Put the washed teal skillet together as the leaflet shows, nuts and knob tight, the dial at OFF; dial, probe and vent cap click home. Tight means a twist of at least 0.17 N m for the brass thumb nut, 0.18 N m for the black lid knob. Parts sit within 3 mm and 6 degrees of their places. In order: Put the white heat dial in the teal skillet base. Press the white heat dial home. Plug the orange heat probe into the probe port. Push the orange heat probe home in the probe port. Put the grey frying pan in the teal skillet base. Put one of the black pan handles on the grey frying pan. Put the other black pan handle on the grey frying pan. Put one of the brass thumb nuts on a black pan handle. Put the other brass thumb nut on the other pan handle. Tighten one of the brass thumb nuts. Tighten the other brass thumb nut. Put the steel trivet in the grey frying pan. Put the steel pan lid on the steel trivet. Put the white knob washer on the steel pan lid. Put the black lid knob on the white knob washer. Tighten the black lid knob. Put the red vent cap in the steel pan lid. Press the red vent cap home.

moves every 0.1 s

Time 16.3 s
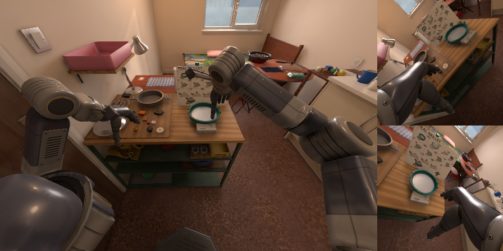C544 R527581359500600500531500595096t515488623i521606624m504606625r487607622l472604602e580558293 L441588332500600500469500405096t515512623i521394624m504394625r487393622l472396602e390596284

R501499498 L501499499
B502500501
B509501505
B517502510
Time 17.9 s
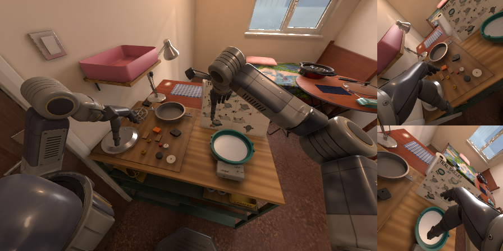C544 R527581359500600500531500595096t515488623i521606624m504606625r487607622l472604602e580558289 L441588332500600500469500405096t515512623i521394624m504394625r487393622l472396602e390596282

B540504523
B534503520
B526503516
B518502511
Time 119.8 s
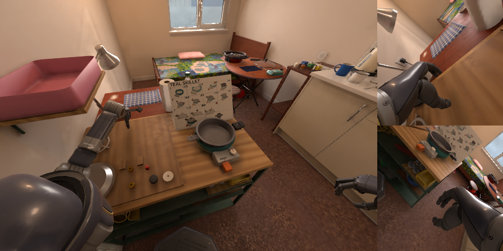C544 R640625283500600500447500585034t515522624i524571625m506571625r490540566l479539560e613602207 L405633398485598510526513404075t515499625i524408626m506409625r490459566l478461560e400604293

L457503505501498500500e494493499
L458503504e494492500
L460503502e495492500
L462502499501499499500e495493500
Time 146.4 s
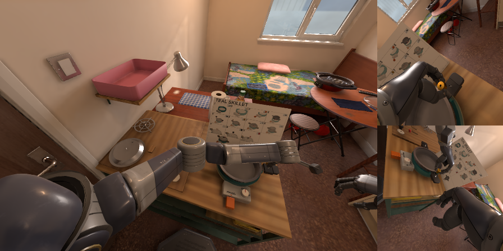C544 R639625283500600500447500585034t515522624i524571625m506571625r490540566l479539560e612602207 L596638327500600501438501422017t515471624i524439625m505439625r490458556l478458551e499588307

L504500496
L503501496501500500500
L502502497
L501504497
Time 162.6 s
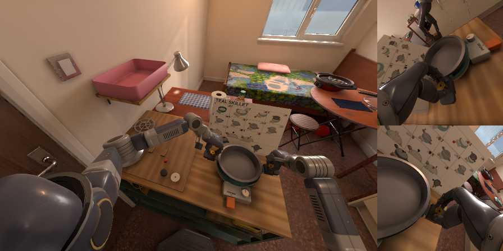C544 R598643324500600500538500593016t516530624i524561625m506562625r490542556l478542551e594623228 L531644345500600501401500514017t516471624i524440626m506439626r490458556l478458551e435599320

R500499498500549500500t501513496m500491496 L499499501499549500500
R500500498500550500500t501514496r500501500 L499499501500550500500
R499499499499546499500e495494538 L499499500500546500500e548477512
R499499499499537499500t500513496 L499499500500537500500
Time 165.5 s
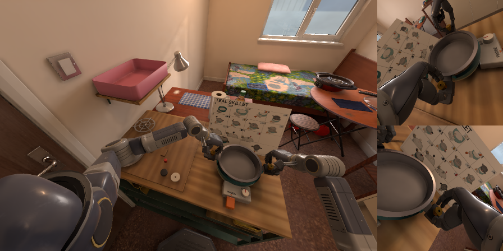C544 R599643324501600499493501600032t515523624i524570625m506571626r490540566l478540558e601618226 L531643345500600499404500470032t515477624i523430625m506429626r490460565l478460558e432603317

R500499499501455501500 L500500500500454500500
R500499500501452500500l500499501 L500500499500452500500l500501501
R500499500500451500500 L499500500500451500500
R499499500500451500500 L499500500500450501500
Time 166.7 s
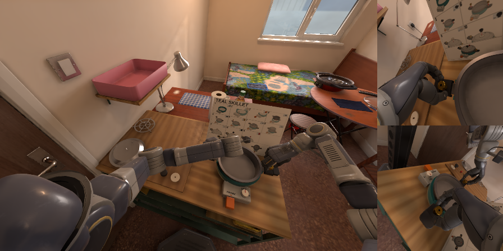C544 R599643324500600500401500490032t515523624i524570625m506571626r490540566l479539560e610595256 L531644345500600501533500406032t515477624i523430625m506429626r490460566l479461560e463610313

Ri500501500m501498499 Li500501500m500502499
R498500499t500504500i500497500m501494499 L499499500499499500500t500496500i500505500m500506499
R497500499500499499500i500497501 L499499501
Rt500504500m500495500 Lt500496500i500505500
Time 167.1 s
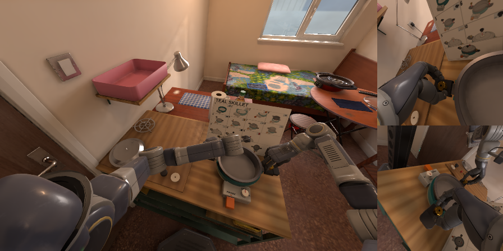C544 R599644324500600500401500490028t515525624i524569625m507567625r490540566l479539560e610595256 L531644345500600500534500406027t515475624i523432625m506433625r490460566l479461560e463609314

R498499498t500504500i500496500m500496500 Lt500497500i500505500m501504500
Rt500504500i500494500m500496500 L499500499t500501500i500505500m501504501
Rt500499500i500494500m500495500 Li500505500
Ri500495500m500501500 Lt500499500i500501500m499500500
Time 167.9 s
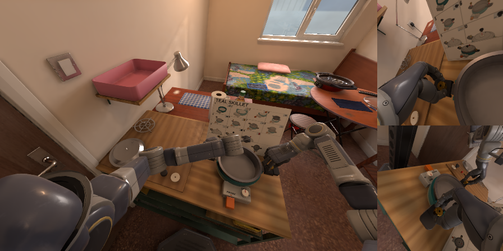C544 R598644324501600500401501489019t515527624i524561626m507563625r490540566l479539560e610595256 L531644345500600500534500406018t515471624i524438625m506438625r490460564l479461558e463609314

Rt501511498i499494498l501500497 Li499506498r500500497l501500497
R499499500500507500500t501511497m500493498r500500497l501501497 L499499500500507500500e494498504
R499499500500518500500r500500497l501500498e504507485 L499499499500518500500t500490498r500500497l500500498
R499499499500531500500t501511497l500500498 L498499500500530500500
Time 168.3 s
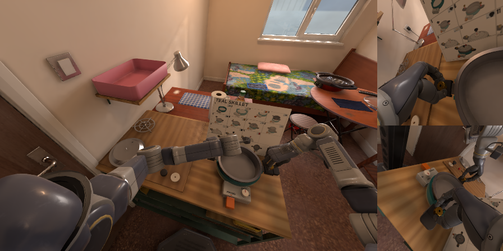C544 R598643324501600500400501502017t515529624i524560625m506562626r490540562l479540555e611597253 L531643345500600499522500402018t516471624i524439625m506438625r491460561l479461555e460609315

R499499499500542500500t501513497i498493498m500492497r500500497l500500498 L499499500500541500500r500500497l500500498e460501502
R499499499500547500500t501512497i498494498m500493497l500500498 L499499499500548500500t499488497r500499498l500499498
R499499499500549499500t502513496i498493497m499492496r500501497l500501498e494525459 L498499499500550499500t500486496i499506498m500505498e455495500
R499499499500550499500t502515496i499492497m499491496l500501498 L498499500500550499500t500485496i499508498m500506498r499499499l500499499
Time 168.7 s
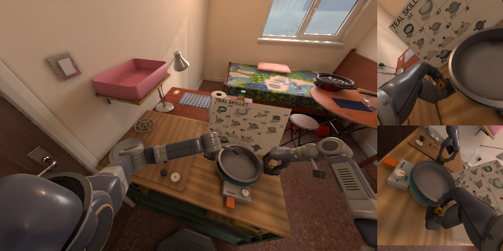C544 R598643324501600499423501563017t514529624i524560625m506562626r491540559l479540553e610607236 L531643345499600499457499410018t516471624i524439625m506438624r491460558l479460552e442608315

R499499499500550500500t502516495m499490496 L498499500500550499500t500484496m500507498r499499499l500499499
R500499499501549500500r499501499l500501499 L498499500500548499500t499485496
R499499499500547500500l500501499 L499499500500546499500r500499499l500499499
R499499499500545499500 L499499501500545499500
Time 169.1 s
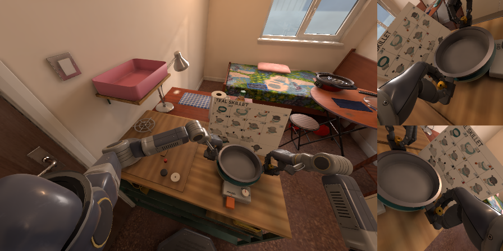C544 R598643324500600499484501599016t514530624i524560625m506562626r490541557l478541552e602617226 L531643345499600500408499461017t516470624i524439625m506438625r490459557l478459551e432603317

R499499499500545499500r500501499e483514502 L499499501500545499500
R499499498500546500500 L499499501500546500500i498509497m500507497r500498499
R499499498500547500500 L499499501500548500500
R499499498499549500500 L499499501500549499500
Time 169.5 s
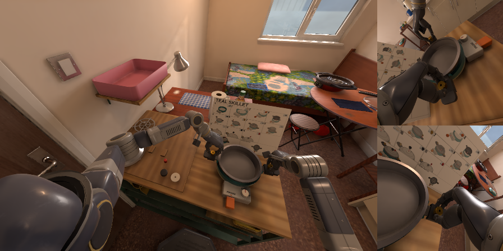C544 R598644324499600500550500587016t515530624i524561625m506562626r490542556l478542551e594623229 L531644345499600500404499528017t516470624i524438625m506438625r490457556l478458551e438597322

R499499498499550500500e493499536 L499499500500550499500e544481514
R499499499499547499500 L499499500500547500500
R499499499499539499500 L499499500500539500500
R499499498499528500500t501511497i498493498m500491496r500501499 L499498500499528500500
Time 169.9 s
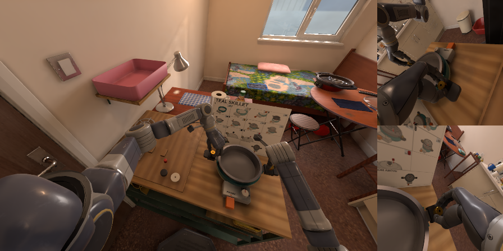C544 R598644324500600500593500536016t515530624i524561625m506562626r490542556l478542551e591623243 L531644345500600501443500582017t516470624i524438625m506438625r490457556l478458551e456590326

R499499498499514500500t501510497i498494498m500492496 L499498500500515500500
Rt501511497i498493498
Rt501513496i498492497m500491496
R498499499500500500500t501515496i498491497 Lt498486495
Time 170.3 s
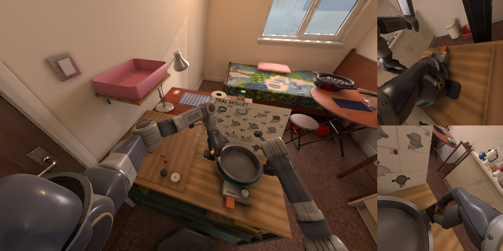C544 R599644324500600500597501524017t516529624i524561625m506562625r490543556l478542551e590622246 L531644345501600500454500589017t516470624i524438626m506438625r490457556l478458551e460588326

Rm500490496
Rt500515496
Rt500510497i499494498m500494497 Lt498491497i499507498m500505498
Rt500502499i500499499m500498499 L499499499500499500500t500498500i500502500m500501500
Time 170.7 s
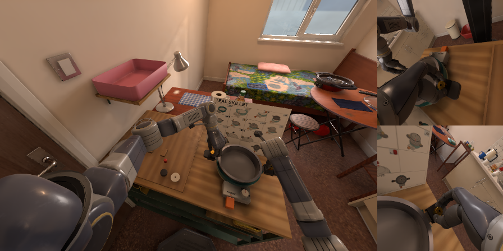C544 R599644324500600500597500524017t515529624i524561625m506562625r490543556l478542551e590622247 L531644345501600500454500589017t516470624i524438626m506438625r490457556l478458551e460588326

R498499499500498500500t500499500i500501500m500501500 Lt500501500i500499500m500499500
R498499499500499500500t500498500i500502500m500502500 Lt500502500i500497500m500498500
Rt500497500i500503500m500503500 L499499499500500501500t500503500i500496500m500497500
R499499499500499500500t500495500i500507500m500506500r500500501l500500501 L499499499500499501500t500505500i500493500m500494500r500501501l500500501
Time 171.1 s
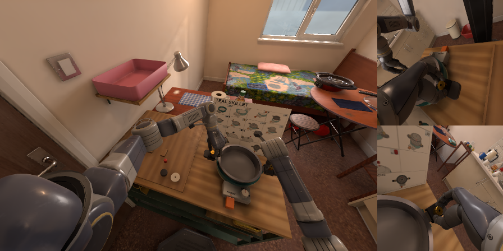C544 R598644324499600500597501524022t515527624i524564625m506565626r490543556l478542551e590622247 L531644345500600500453500588023t516473624i524435626m506435625r490457556l478458551e460588326

R500499499500495500500t500496500i500508500m500507500r500499504l500498504 L499500499499495501500i499494500m500494500r500502504l500501503
R500500499500486499500i500505500m500505500r500497505l500499503e506501489 L499500499499486500500m500496500r500501503e486504500
R500500499500475500500m500501500r500498506l501498505 L499500499500475500500r500502506l501502506
R499499498500463500500r500499503l500500503 L499499498500463500500r500501504l500500504
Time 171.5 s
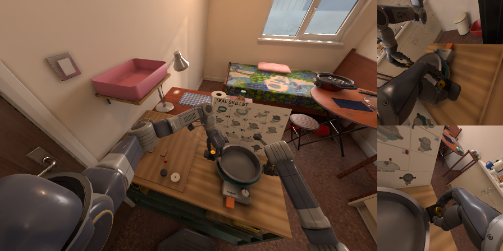C544 R599644324500600500592500539032t515523624i524571625m506571626r490541560l478540554e591623241 L531644345499600500441500580032t515476624i524429626m506430625r490458559l478460554e454590326

R498499498500454500500r500500502l500500503e508502466 L499499498500455500500l500500503e456518490
R499499499500451500500r500500502l500500502 L499499499500451500500i500501500r500500502l500500502
R500499499501452500500 L499499499500451500500r500500502
R500499499501454500500r500500502e518487481 L500499498500454499500e475516485
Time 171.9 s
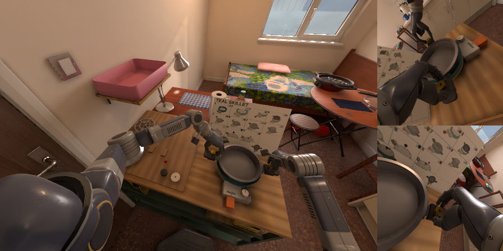C544 R599643324500600499548501588032t515523624i524571625m506570626r490540563l478540558e595623228 L531644346499600500403499526032t515477624i523430626m506430625r490459563l478460558e436598321

R500500500500455500500r500500502l501500501 L500499499500455499500r500500502l501500501e485518485
R501499500500456501500 L500499499500455500500
R500499499500456501500 L500500499500455500500l500501501
R500499499500454501500l500499501 L500500500500454500500
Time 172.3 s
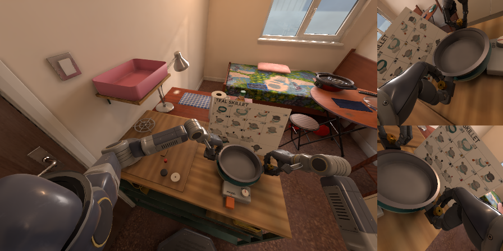C544 R599644324501600499475501597032t515523624i524571625m506570626r490540566l479540559e605615226 L531644345500600499412500453032t515477624i523430626m506430625r490460566l479461559e432605316

R500499499500452500500 L500499500500452500500
R500499500501451500500 L499499500500451501500
R499499500501451501500 L499500500500451501500e538507501
R498499500500451501500 L499501500500451501500
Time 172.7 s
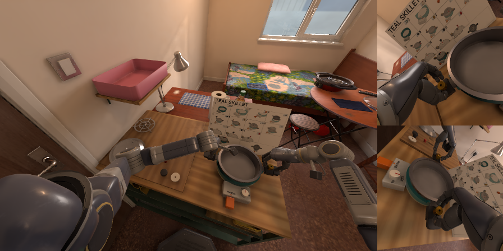C544 R599644324500600500417500556032t515523624i524571625m506570626r490540566l479539560e611605238 L531643345501600499465500406032t515477624i523430626m506430625r490460566l478461560e444610314

R499498500500452500500 L498500500500451501500e545495505
R499498499501459500500 L498500499500458501500
R499499499501468500500 L499499499501467501500
R498499499500481500500 L498500498500481501500
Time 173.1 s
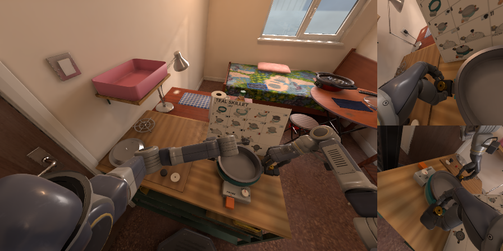C544 R599644324500600500400500498032t515523624i524571625m506570626r490540566l479539560e611596253 L531644345501600500526500403032t515477624i523430626m506430625r490460566l478461560e460609314

L498499499500493501500
R499499499500499499500
hold
L499500499
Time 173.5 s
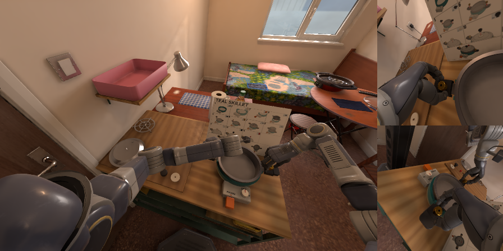C544 R599643324500600500400500492032t515523624i524571625m506570626r490540566l479539560e610595256 L531644345500600500532500405032t515477624i523430626m506430625r490460566l478461560e462609314

hold
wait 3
R498499498t500504500i500495500m500494500 L498499500500499500500t500496501i500506500m500505500
R498499497500499500500
Ri500495500m500494499 Lt499496500i500507500m500505500
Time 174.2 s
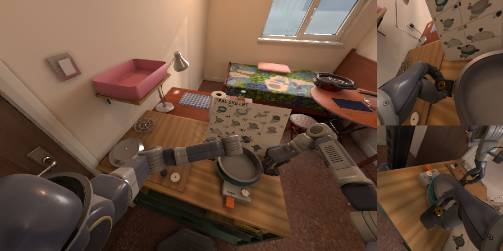C544 R598644323500600500400500491024t515526624i524566625m506565626r490540566l479539560e610595255 L531644345500600500532500405024t516474625i524435626m506434626r490460566l478461560e463609314

Rt500503501i500495500m500494500 Lt499494500i500507500m500506500
Rt500503500i500495500m500495500 Lt500494500i500507500m500505500
Rt500504500i500495500m500501500 Lt500500499i500502500m500506500
Rt500499500i500495500m500501499 Lt500497499i500503499m500501500
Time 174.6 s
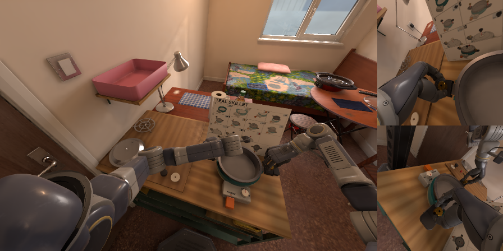C544 R598643323500600500400500491020t515527625i524562626m507563626r490540566l479539560e610595255 L531643345500600500532500405019t515472625i524438627m506438626r490460566l478461560e463609314

Rt500501500i500499500m500498499 L499500499t500490497i499507497m500503498l501500499
Rt500508498i499497499m500494499l500501499 Lt501483496i498510497m500506497r500500497l501500497
Rt501514497i498495498m499492498r500500497l501500497 Lt502479494i498512496m500508496
Rt501514496
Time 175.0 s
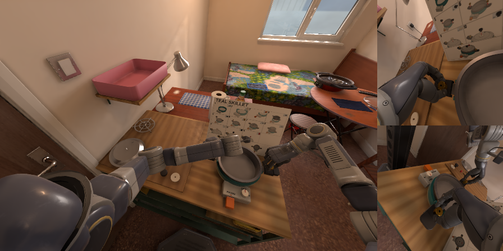C544 R598644323500600500400500491017t516529624i524561625m506562626r490540564l479539558e610595255 L531644345500600500532500405017t515471625i524439626m507439625r490460563l479461557e463609314

R499499499500502500500i499494498m499492497r500500497l501501497 L499499499500502500500r500500497l501499497
R498499499500511500500i499493498r500500497l501500497 L499499499500511500500e489498504
R498499499500523500500r500500497e505509480 L499499499500523500500t501486496i498509497m499505498r500500497
R499499499500535500500t500513497i499494498m500492497r500500497l500500498 L499499499500536500500r499500497l500500498
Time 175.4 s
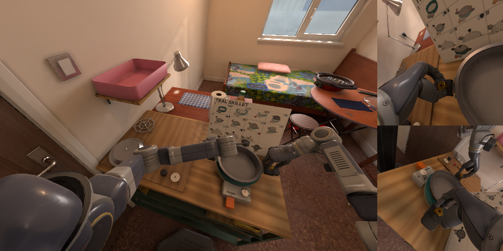C544 R598644323500600500401500515017t515529624i524560625m506562626r490540561l480539555e611597250 L531644345500600500509500400017t515471625i525439626m506439625r491460560l479460554e458609315

R499500499500544500500 L499499499500545499500l500500498
R499500499500548500500t501514496i499494498m500491497r500501497l500500498 L499499499500548499500r500499497l500500498e455497500
R499499499500549499500t502516495i499493498m500490496l500501498 L499500499500549500500t502484496i498510497m500506498r500499498l500499498
R500500499500549499500t502518495e489522465 L499500499500550500500t502483495i498511496m500507497
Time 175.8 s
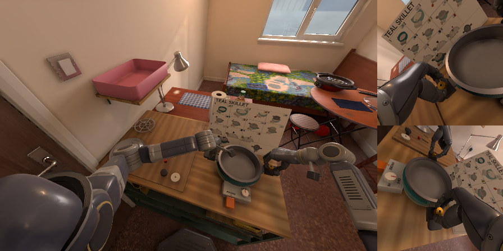C544 R598644323500600500428500570016t515530624i524560625m506563626r491540558l479540553e610608233 L531644345500600500448500414017t515471625i525439626m506439625r490459557l479460552e440608315

R500500499500549500500t502517495m500489495r499501499l500501499 L498499499499550500500t502481494i497512496m500508497r500499499
R500499499500547500500i498492497r499501499l500501499 L498499500499547499500l500499499
R500500499500544500500 L498499500500544499500r500499499
R500500498500543499500 L498499500500543499500i498513496r499499499
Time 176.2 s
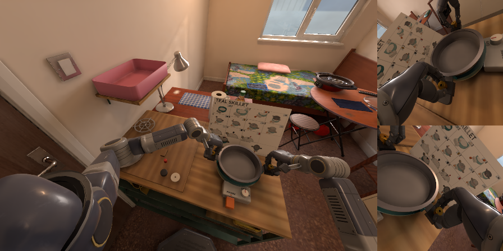C544 R598644324500600500498500600016t515530624i524560625m507563626r490541557l478541551e602617224 L531644345500600500403500476016t516470624i524438626m506439625r490458556l478459551e431601318

R500499498499543499500m499488495r500502499l500501499 L499499500500543500500
R500500498499544500500e485512514 L499499500500544500500
R500500498499547500500 L498499500499547500500
R500500497499549499500 L498499500499549500500
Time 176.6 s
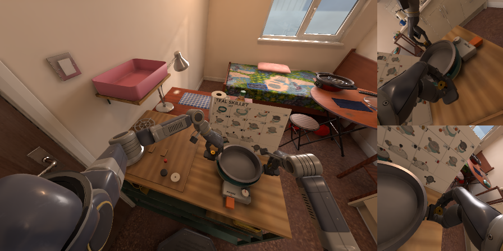C544 R598643324499600500561500579016t516530624i524561625m506563626r490543556l478542551e595623229 L531644345500600500409500542016t516470624i525438627m506439626r490458556l478459551e439597322

R499500497499549499500e492500536 L498499500500550500500e548479514
R499499497499545500500 L498499500500546500500
R499499497499537500500 L498499499500537501500t500483495i497514495r500499500
R499499497499525499500 L498498499500525501500
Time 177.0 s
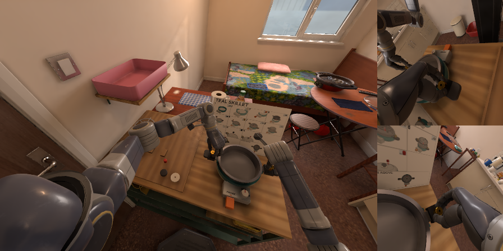C544 R598643323500600501595500531016t516530624i524561625m506563626r490543556l478542551e591623242 L531644345500600500450500587016t515470624i525439626m506439626r490457556l478459551e457589326

R498499497498512499500 L498498499500512501500
hold
hold
R499499499500500500500t499516495
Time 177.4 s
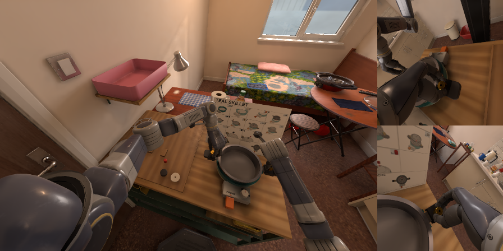C544 R598643323501600501597499525016t516530624i524561625m506562626r490543556l478542551e590622246 L531644345500600500456500590016t515470624i525439626m506439626r490457556l478459551e461588326

hold
hold
hold
R499499499500500500500 Lt503482495m500509496
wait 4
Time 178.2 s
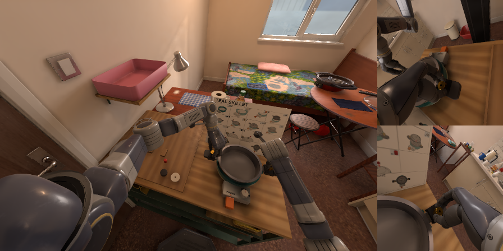C544 R598644324500600501597499525016t516530624i524560625m506562626r490543556l478542551e590622246 L531644345500600500456500590016t515470625i525439626m507439626r490457556l478459551e461588326

R498499498499499500500t499508498i499496499m500494498 Lt501491498i498507498m499505498
Rt500499500i500499500m500499500 L497499499t499500500i500501500m500501500
Rt500498500i500501500m500501500 Lt500501500i500499500m500499500
R498499498499500500500t500498500i500503500m500503500 Lt500503500i500497500m500497500
R498500498t500497500i500504500m500504500 L498499499500499501500t500504499i500496499m500496499
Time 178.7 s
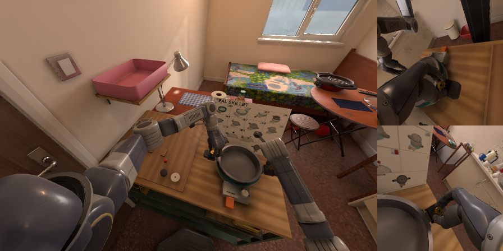C544 R598643323500600500597500525021t516527625i524563626m506564626r490543556l478542551e591622246 L531644345500600500455500590021t514472625i525437627m507436626r490457556l478459551e461588326

R499500498499497501500t500494500i500508499m500507499r500499502l500499501 L498500499500497501500t501507499i500490499m500493499r500501502l500501501
R499500498499486501500t499496500i499508499r500497504l501497503 L499499499500488500500t501504500i499492499m500493499r500500504l501502505
R499499499500474500500t499498500i499505500r500499505l500498504 L499499498500476500500i499496500m500496500r500501504l500501504
R500499499500460500500m500501500r500499503l501499506e508503468 L499499498500464500500i499500500r500503504l500501503e462515495
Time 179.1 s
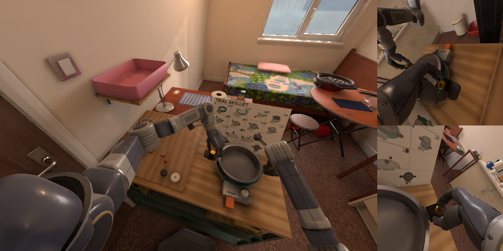C544 R598644323499600498592501539032t516523625i524570625m506571625r490541559l478540553e591623241 L531644345499600500444500583034t515478624i524429625m507429625r490458559l478460554e455591326

R499499499500450500500i500499500r500501504l501499505 L499500499500456500500t500499500r500502504l500501504
R499499499501446500500e513496465 L499500499500452500500m500501500r500501505l501501504
R499499499501446500500r500500503l500500502 L499499499500451500500l501500504
R500499499500448501500r500500502 L500499498500453499500
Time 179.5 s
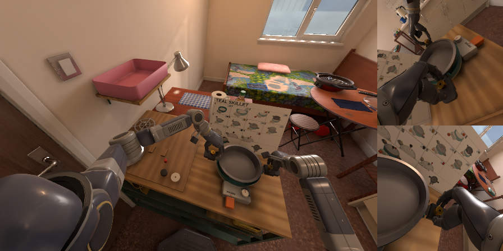C544 R598644323501600498533501594032t515523625i523570625m506571625r490542563l479539558e597622227 L531644346499600500403499523033t515477624i524429626m507430625r490460565l479461559e437598321

R500499499500449501500l500500501 L500499498500455499500r500500501e482518485
R501499500501450501500r500499501 L500499499499455500500
R501499500501450501500r500499501 L500499500500455500500
R500499499500449501500 L500500500500454500500
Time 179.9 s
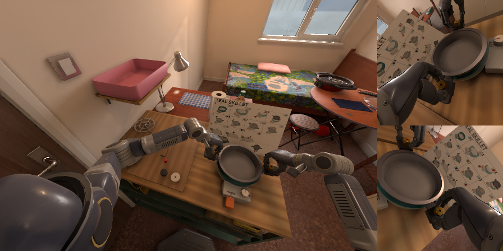C544 R598644323501600499459502591032t515523625i523570625m506571625r490541565l479539559e606613227 L531644346499600499410499457032t515477624i524429626m507430625r490460566l479461560e432604316

R499498499500447500500r500500501 L500500499500452500500
R499498500501446500500r500500501 L499499500500450500500
R499499500501445501500e508469547 L499500500500450501500
R499499500500451501500 L499500500500450501500
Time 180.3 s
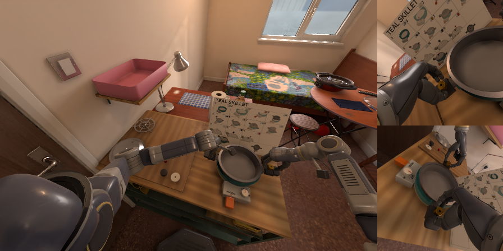C544 R598644323501600500406501534032t515523625i523570625m506571625r490540566l479539559e612601243 L531644345501600499461499408032t515477624i524429626m507430625r490460566l479461560e443611314

R500498500501462500500 L498500499500451501500e545496505
R499499499501476500500 L498500498500456501500
L499499499501465501500
L499500498500478501500
